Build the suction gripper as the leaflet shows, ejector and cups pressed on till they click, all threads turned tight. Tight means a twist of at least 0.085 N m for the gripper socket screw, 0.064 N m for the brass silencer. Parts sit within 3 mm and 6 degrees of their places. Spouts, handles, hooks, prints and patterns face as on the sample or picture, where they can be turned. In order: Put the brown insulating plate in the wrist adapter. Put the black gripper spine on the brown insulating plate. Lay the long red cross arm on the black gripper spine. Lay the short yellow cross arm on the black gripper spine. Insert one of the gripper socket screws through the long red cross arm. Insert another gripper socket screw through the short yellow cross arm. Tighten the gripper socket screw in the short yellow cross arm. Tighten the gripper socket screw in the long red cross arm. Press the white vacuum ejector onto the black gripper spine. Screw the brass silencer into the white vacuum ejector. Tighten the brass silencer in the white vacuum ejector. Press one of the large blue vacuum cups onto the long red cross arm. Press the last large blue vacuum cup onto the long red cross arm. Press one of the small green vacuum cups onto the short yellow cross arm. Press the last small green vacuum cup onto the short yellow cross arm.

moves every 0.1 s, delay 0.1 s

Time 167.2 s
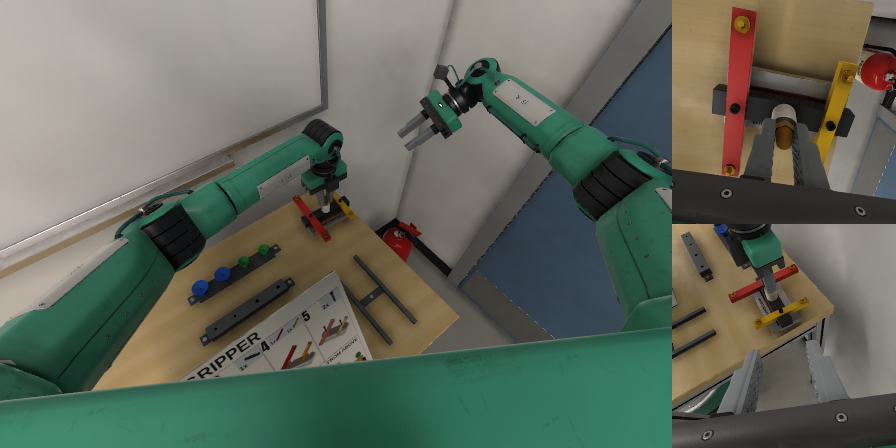C556 R540635402426564481475500597040e606590323 L489671383500600500589500546016e427608313

L499500499500554500496
L499500499500555500509
L499500499500555500500
L499500499501556500500
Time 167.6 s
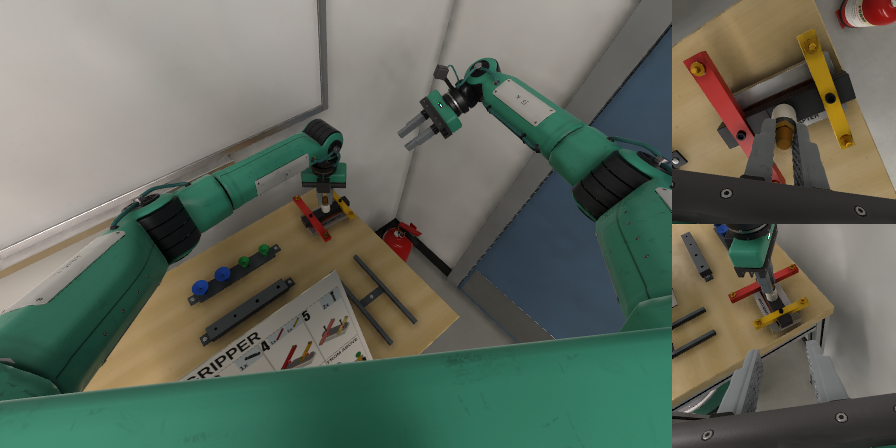C556 R540635402426564481475500597040e606590323 L490671383500600500597500478016e426604316

L499500499501556500500
L499500499500556500500e502495502
L499500499500556500500
L499500499500556500500
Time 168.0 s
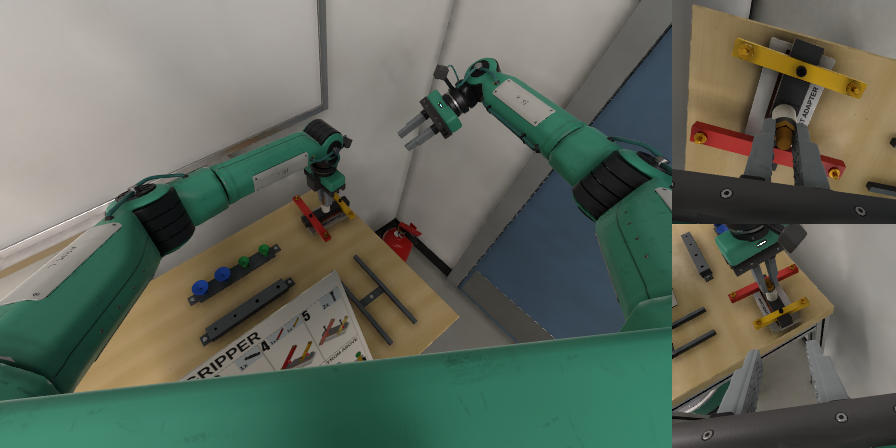C556 R540635402426564481475500597040e606590323 L490671383500600500550500413016e425601317

L499500499500555500500
L499499499500555500500
L499499499501556500500
L499499499501556500500
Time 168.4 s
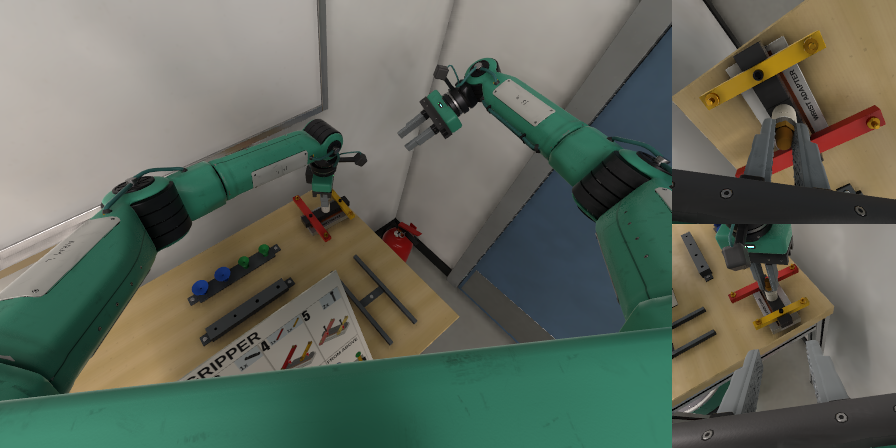C556 R540635402426564481475500597040e606590323 L490671383500600500471500404016e424598318

L499499499500556500500
L499499499500556500500
L499499499501556500500
L499499499501555500500
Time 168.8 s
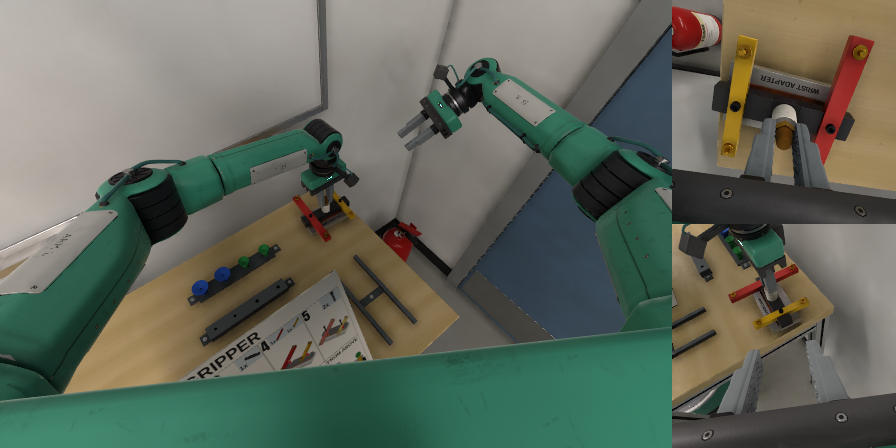C556 R540635402426564481475500597040e606590323 L490671383500600500406500466016e423594320

L498498499500555501500
L498498499500553501500e504499500
L499498499500538500500
L499498498501521500510
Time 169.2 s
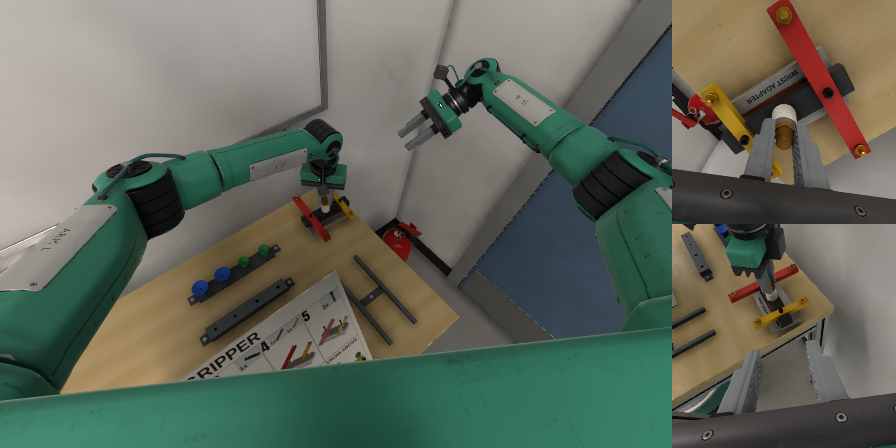C556 R540635402426564481475500597040e606590323 L489671383500600500406500535016e423593320

L499498498501509500508
hold
hold
hold
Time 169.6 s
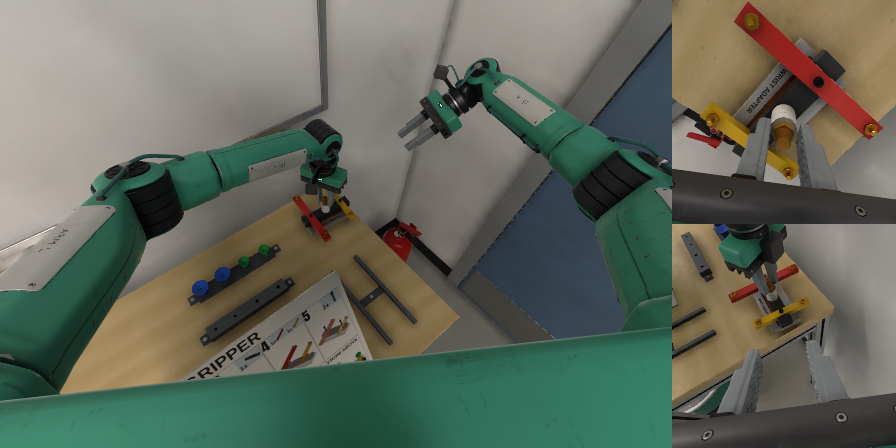C556 R540635402426564481475500597040e606590323 L489671383500600500410500543024e423593320

hold
L499499499500477500500
L499499499500454500500
L499499499500444500500
L499499499500444500500
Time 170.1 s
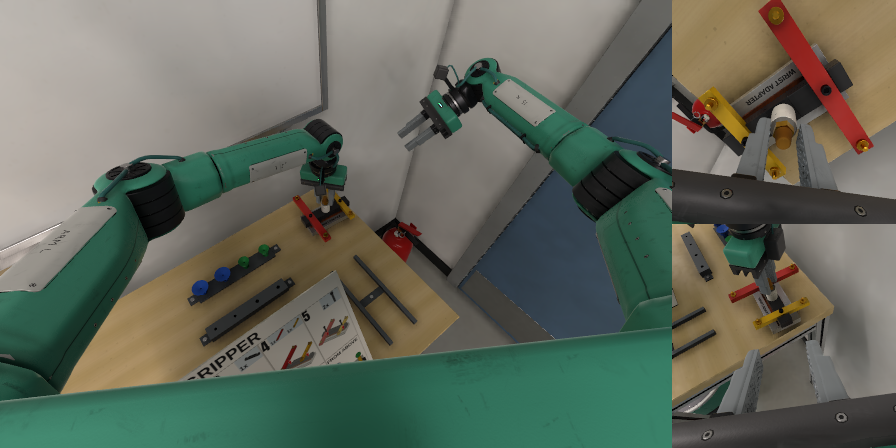C556 R540635402426564481475500597040e606590323 L489671383499600500400500491024e424594320

L499499498500444499500
L500499498500444499500
L499499499500443500500
L499499499500444500500
